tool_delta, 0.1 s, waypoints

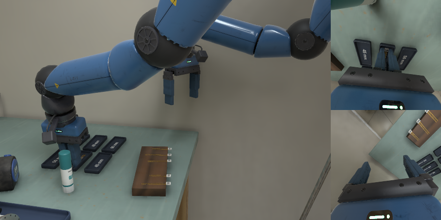R 48 261 908, 0 100 0, -73 0 -68, 94. L -240 382 737, 5 98 20, -97 0 23, 11. Camera 401, 0 32 95, 100 0 0

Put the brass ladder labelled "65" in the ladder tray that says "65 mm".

R500500500 L499500496500500499501
